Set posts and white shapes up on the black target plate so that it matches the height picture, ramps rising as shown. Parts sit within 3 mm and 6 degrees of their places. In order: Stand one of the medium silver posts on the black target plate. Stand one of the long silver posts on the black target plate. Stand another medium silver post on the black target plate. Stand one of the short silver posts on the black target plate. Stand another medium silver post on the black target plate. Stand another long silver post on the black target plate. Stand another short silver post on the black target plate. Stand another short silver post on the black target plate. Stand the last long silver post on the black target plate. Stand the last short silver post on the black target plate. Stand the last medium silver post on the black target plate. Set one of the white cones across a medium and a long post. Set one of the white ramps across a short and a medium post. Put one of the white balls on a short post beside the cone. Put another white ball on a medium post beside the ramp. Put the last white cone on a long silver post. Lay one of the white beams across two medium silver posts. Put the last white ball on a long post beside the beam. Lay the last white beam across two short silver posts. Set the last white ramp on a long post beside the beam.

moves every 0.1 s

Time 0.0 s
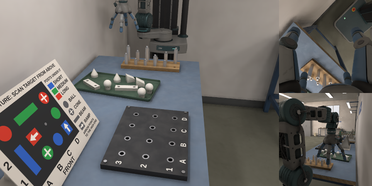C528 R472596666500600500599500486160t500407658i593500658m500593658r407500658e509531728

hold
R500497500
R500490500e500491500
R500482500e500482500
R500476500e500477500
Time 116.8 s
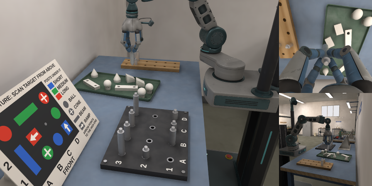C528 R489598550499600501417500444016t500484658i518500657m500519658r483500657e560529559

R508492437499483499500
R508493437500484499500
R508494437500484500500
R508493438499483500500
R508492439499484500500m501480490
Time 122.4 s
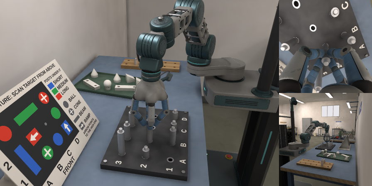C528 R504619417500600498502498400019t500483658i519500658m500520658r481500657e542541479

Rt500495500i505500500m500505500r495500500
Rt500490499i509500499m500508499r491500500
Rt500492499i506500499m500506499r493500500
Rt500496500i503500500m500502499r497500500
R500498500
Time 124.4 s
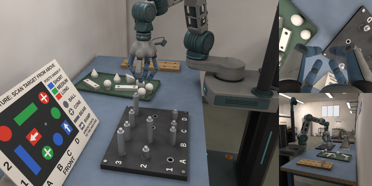C528 R500607484499600498465498406033t500474658i526500657m500526657r474500657e554523527

R495504563501515499500
R495504564501515500500
R494504563501515500500
R495504563500514499500
R495504563500514499500e508501527
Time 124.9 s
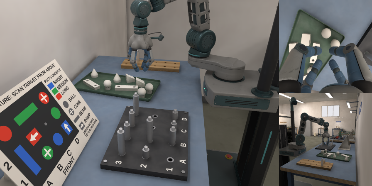C528 R498609518500600498442498419033t500474658i526500657m500526657r474500657e561521543

R495504564501515500500
R495504564501515500500
R495504562501515500500
R495505562501515500500
R495504563501515500500
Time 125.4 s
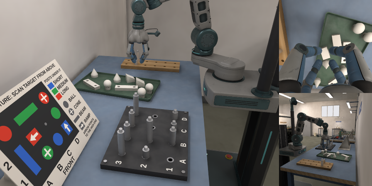C528 R496611548499600499423499436033t500474658i526500657m500526657r474500657e564522555

R495504563500514500500
R495504563500513500500
R495505564501512500500
R495507563501510500500
R495510561501507500500
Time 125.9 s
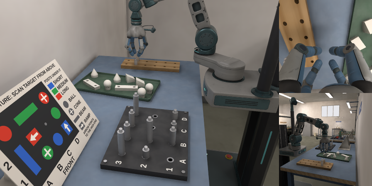C528 R493614585500600499410500456033t500474658i526500657m500526657r474500657e560525566

R495515554501504500500
R496520543
R497521526
R499518512
R500511503
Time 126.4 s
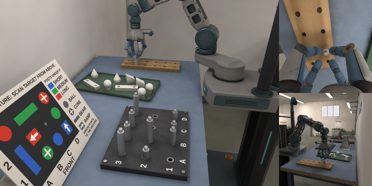C528 R492624601500600499409500458033t500474658i526500657m500526657r474500657e553530575

hold
hold
R500500499500501500500
hold
hold
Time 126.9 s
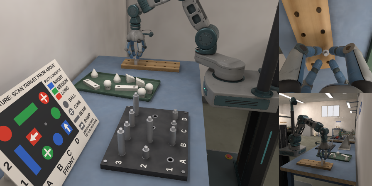C528 R492624601500600500409500459033t500474658i526500657m500526657r474500657e553530575

R499503499
R499507499
R499512499
R500515500
R500516500
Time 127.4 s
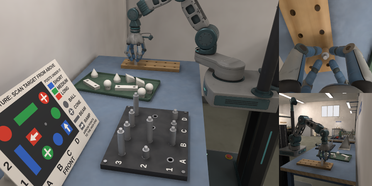C528 R492629600500600500409500459033t500474658i526500657m500526657r474500657e551532575

R500515500
R500511500
R500507500t500506500i495500500m500495500r504500501
hold
Ri495500500r504500500
